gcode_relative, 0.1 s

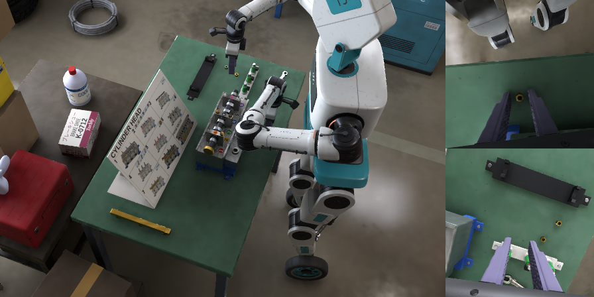R 420 -311 921, -1 0 -100, -8 -100 0, 32. L 252 -102 814, 0 0 -100, 20 98 0, 32. Base. Camera 401 1168 2517, 1 -56 -83, -100 -8 4

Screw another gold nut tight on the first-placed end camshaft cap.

T2 G91 G1 X0.0 Y0.0 Z0.0 A0.0 B0.0 C0.0 S1.0
